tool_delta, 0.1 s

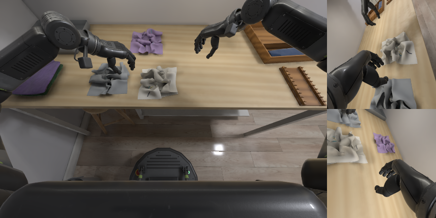R 181 363 450, 1 100 0, -74 1 67, 39, tips 15 20 124, 21 74 125, 4 74 125, -13 75 122, -28 77 109. L -165 374 363, 0 100 10, -89 5 -46, 40, tips 15 -20 124, 21 -74 125, 4 -74 125, -13 -75 121, -28 -77 109. Base. Head 0 55. Camera 473, 0 91 42, 100 0 0

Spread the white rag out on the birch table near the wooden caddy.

R528530510499501490501t500499500i500501500m500501500r500500500l500500500 L491468510499504505499t500500500i500500500m500500500r500500500l500500500 B500500500 E501500
